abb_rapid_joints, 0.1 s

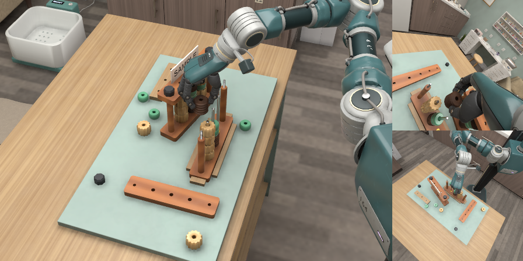R joints 76 114 -63 129 88 -62 24, 361 -406 214, 1 -1 -100, 100 -7 1, 30, tips 15 22 125, 25 67 126, 6 67 125, -10 42 56, -22 42 51. Torso joints 628. Base. Camera 552 494 1064, -14 -68 -72, -98 20 0
MoveAbsJ [75.7,113.8,-63.2,129.0,88.1,-62.3,23.8], vmax, fine, tool0;
g_MoveTo 30.0;
Set_thumb [14.9,22.0,124.5];
Set_index [24.5,67.2,125.9];
Set_middle [5.9,66.9,125.2];
Set_ring [-9.8,42.5,55.9];
Set_little [-22.0,42.1,51.2];
Set_torso [628.2];
Set_base [0.0,0.0,0.0];

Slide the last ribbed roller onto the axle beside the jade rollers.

MoveAbsJ [76.9,119.5,-63.6,130.2,92.2,-62.1,19.7], vmax, fine, tool0;
g_MoveTo 15.5;
Set_thumb [16.5,34.9,121.3];
Set_index [23.1,58.4,123.8];
Set_middle [5.9,62.4,123.9];
Set_ring [-9.9,42.7,55.6];
Set_little [-21.7,42.1,51.2];
Set_base [-0.1,-0.2,0.0];
